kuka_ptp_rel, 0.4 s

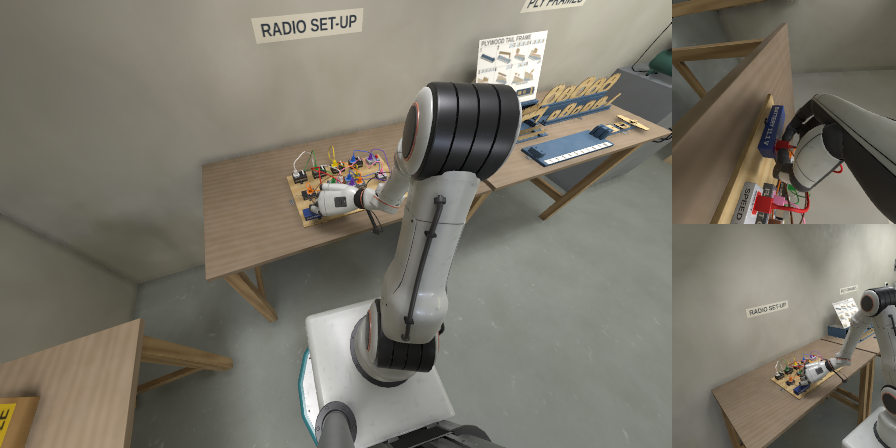R joints 19 19 134 -66 -66 -9, 588 36 48, 75 10 -65, -4 99 11, 4, tips 23 49 155, 25 85 157, 9 64 88, -15 62 79, -32 60 72. Torso joints 508. Base. Camera 12 138 715, 57 -14 -81, -25 -97 0

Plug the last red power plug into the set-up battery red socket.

PTP_REL {A1 1.58, A2 -4.57, A3 3.52, A4 -1.87, A5 -0.78, A6 1.57}
GRIP(17.0)
SET_thumb({thumb_x 0.8, thumb_y -10.1, thumb_z 0.2})
SET_index({index_x -1.2, index_y 11.3, index_z -0.4})
SET_middle({middle_x 0.0, middle_y -1.0, middle_z 8.1})
SET_ring({ring_x 0.5, ring_y -0.7, ring_z 2.0})
SET_little({little_x 0.9, little_y -3.0, little_z 5.3})
